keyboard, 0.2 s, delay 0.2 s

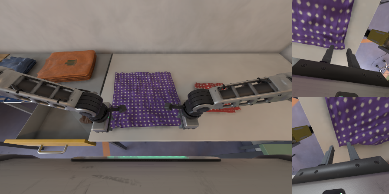R 169 478 163, 0 100 2, -2 -2 100, 40. L -170 478 151, 0 100 2, 2 2 -100, 40. Base. Head 0 57. Camera 1326, 0 84 54, 100 0 0

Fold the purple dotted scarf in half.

R> d1 f12 s1 k1 L> f12 s1
